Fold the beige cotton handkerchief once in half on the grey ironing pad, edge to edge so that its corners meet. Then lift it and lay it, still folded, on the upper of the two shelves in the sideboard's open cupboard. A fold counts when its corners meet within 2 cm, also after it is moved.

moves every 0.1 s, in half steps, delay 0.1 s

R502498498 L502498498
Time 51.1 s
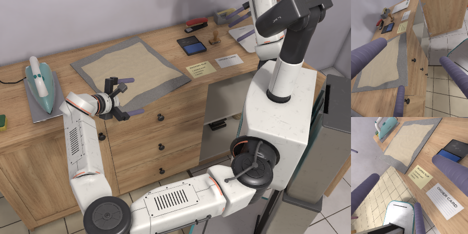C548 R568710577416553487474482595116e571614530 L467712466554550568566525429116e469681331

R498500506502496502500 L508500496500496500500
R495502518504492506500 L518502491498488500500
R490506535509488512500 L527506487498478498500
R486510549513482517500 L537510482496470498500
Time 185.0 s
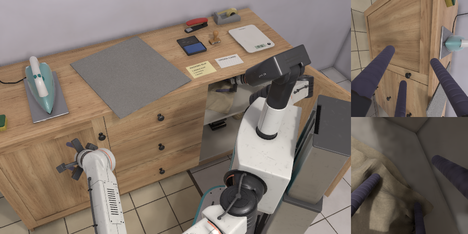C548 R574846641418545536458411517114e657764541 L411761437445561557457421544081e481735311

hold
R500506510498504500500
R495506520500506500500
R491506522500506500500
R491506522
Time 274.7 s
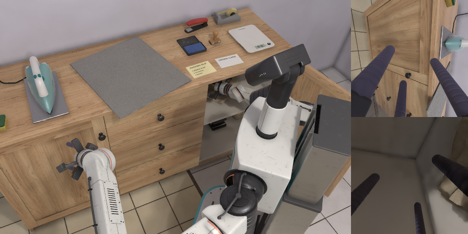C548 R549830621426524563565549558116e662783516 L411761438445561556457421544081e481734310

hold
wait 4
Re500494506
hold
hold
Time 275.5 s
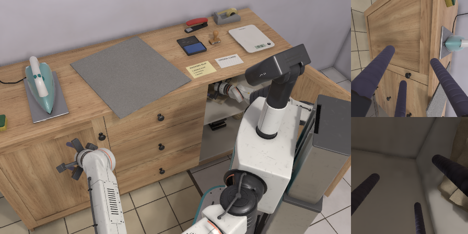C548 R549830621426524563565549558116e662783516 L410761437445561556457421544081e481734310

hold
Re502494508
hold
hold
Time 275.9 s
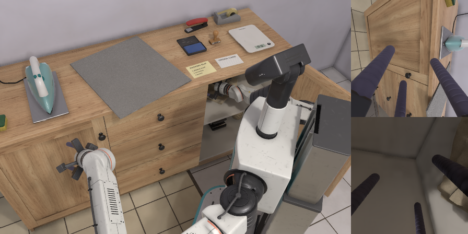C548 R549830621426524563565549558116e662782517 L411761437445561556457421544081e481734310

Re502492508
hold
Re502488510
Re503484514
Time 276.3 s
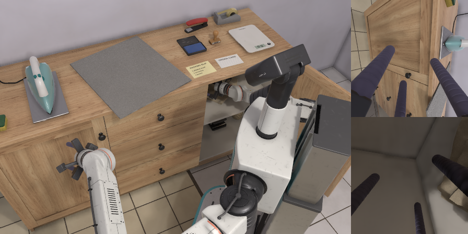C548 R549830621426524563565549558116e663780518 L411761437445561556457421544081e481734310

Re503482516
Re503480520
Re503474526
Re503466530
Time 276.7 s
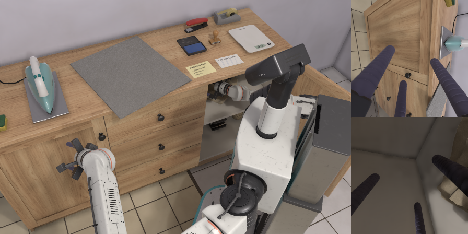C548 R549830621426524563565549558116e664776522 L411761438445561556457421544081e481734310

Re502460534
Re500458538
Re496456540
Re494454540
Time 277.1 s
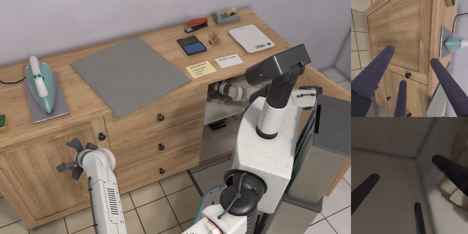C548 R549830621426524563565549558116e665767529 L411761438445561556457421544081e481734310

Re490454540
R502500494e493470524
R505504484500504498500e502494500
R509508470500508500494e511512481
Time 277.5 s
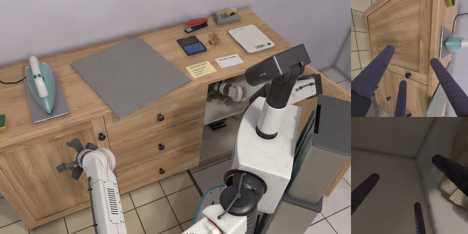C548 R549830621426524563565549558116e663758537 L410761438445561556457421544081e481734310

R510510458502512500500
R512512449502514500490
R512514445500514500500
R512514449500514500500
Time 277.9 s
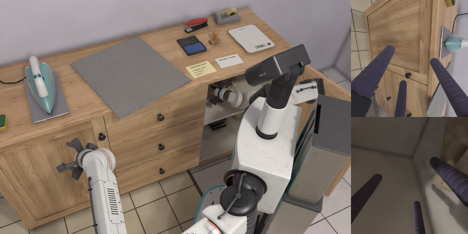C548 R551833612432524569570548553106e666762531 L411761437445561556457421544081e481735310

R510510458500512500500e505514480
R507508470500508502500e502504494
R503502486
R500498498500500500500
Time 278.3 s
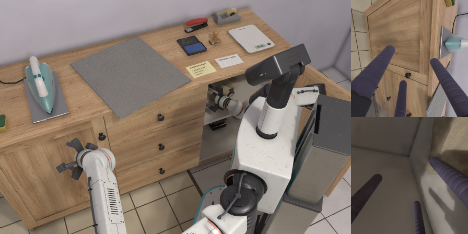C548 R553835604438524574574548546106e668765527 L410761437445561557457421544081e481734310

R500498500
hold
hold
R495498524506498492497
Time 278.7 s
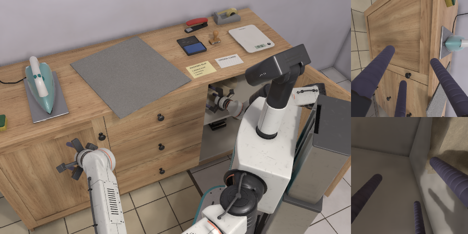C548 R553836603438524575574548546106e668764527 L411761437445561557457421544081e481734310

R488496551509496484493
R483494563511496481500
R485496567513496479490
R485498565511496479500
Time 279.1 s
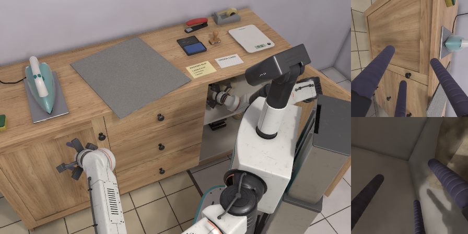C548 R550836614439526575578536551096e663762535 L410761438445561556457421544081e481734310

R485500561511498481500
R488504553509498484500
R492508540507498486500
R495514522
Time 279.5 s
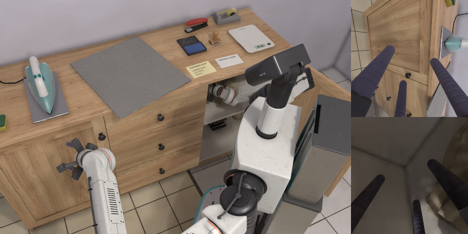C548 R547837627441529575581521555096e655758545 L410761438445561556457421544081e481734310

R498518506502500498500
R502518498
R502514498
R502512498
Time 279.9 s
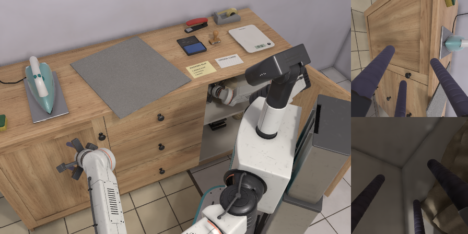C548 R546841629441529576581518556096e652759547 L411761438445561556457421544081e481734310

R502508498
R502506498
R500502500
hold
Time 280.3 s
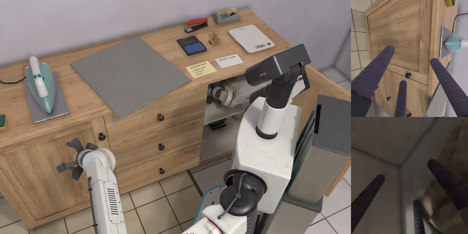C548 R546843629441529576581518556096e651761547 L411761437445561557457421544081e481734310

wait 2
R502502494
R502502490
R503502486
R505502484
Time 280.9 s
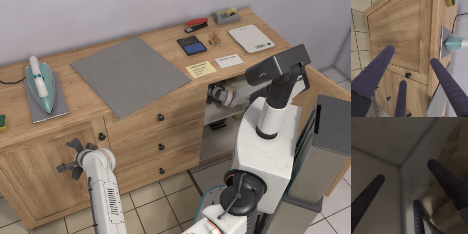C548 R546843628441529576581519556095e651761547 L411761437445561557457421544081e481734310

R505502486
R505502488
R505502488
R507502488
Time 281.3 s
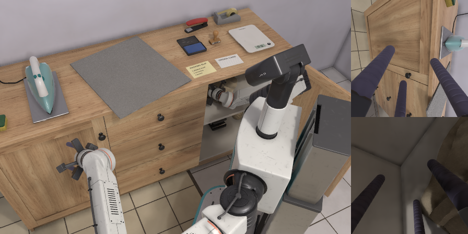C548 R547843626441528576581519556096e653761546 L411761437445561557457421544081e481734310

R507502488
R508502490
hold
hold
